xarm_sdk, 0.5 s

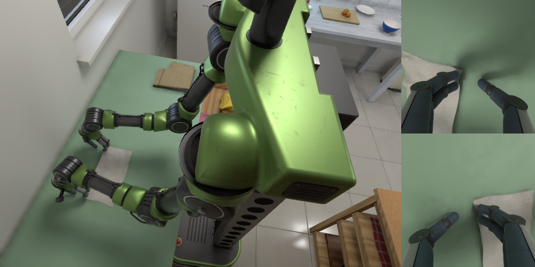R 596 -134 168, -14 1 -99, -99 8 14, 33, tips 0 -26 145, 12 25 147, -12 25 146. L 598 101 168, -14 -1 -99, 99 5 -14, 34, tips 0 26 145, 12 -25 147, -12 -25 147. Base. Camera 127 419 1190, 0 -58 -82, -99 -13 9
right.set_servo_cartesian([595.7, -133.9, 168.0, 172.1, -0.1, -94.8])
right.set_gripper_position(226)
right.move_thumb(0.0, -25.7, 145.4)
right.move_index(11.5, 25.0, 146.7)
right.move_middle(-11.5, 24.8, 146.5)
left.set_servo_cartesian([597.7, 101.2, 168.1, -172.1, 0.3, 93.1])
left.set_gripper_position(229)
left.move_thumb(0.0, 26.2, 145.5)
left.move_index(11.5, -24.9, 146.5)
left.move_middle(-11.5, -24.8, 146.8)
base.move(0.0, 0.0, 0.0)

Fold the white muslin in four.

right.set_servo_cartesian([598.3, -133.8, 205.1, 176.6, 0.0, -94.8])
right.set_gripper_position(231)
right.move_thumb(0.0, -25.7, 145.3)
right.move_index(11.5, 25.2, 146.7)
right.move_middle(-11.5, 24.9, 146.4)
left.set_servo_cartesian([600.5, 101.3, 205.0, -176.5, 0.2, 93.1])
left.move_thumb(0.0, 25.7, 145.6)
left.move_index(11.5, -25.1, 146.5)
left.move_middle(-11.5, -25.0, 146.7)
